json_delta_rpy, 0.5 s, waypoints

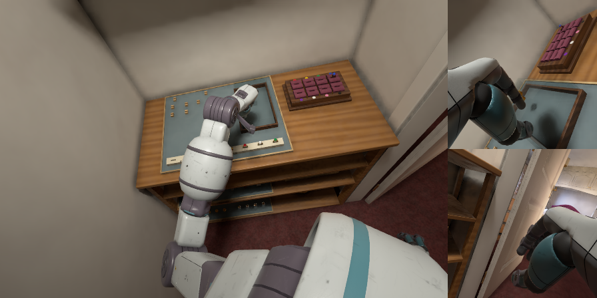R 428 -70 623, 56 13 -82, 83 -17 53, 30, tips 21 33 154, 30 83 155, 6 83 154. L 562 585 930, 27 23 -94, -96 3 -27, 13, tips 21 -33 153, 23 -80 155, 9 -54 93. Base. Camera 61 249 1604, 38 40 -83, 51 -84 -18

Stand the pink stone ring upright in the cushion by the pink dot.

{"right": {"position": {"x": 0.0, "y": 0.1, "z": 0.1}, "rotation": {"roll": -0.1, "pitch": 0.0, "yaw": -0.1}, "thumb": {"thumb_x": -0.1, "thumb_y": 0.0, "thumb_z": 0.0}, "index": {"index_x": 0.0, "index_y": -0.4, "index_z": -0.4}, "middle": {"middle_x": 0.0, "middle_y": 0.2, "middle_z": 0.1}}, "left": {"position": {"x": -162.6, "y": 100.6, "z": -19.6}, "rotation": {"roll": -9.2, "pitch": 4.9, "yaw": 23.0}, "grip": 0.10, "thumb": {"thumb_x": 0.2, "thumb_y": -2.3, "thumb_z": -0.2}, "index": {"index_x": 0.0, "index_y": -0.9, "index_z": 0.0}, "middle": {"middle_x": 0.0, "middle_y": -0.1, "middle_z": 0.2}}, "base": {"forward": 0.1, "left": 0.0, "turn_left": 0.0}}
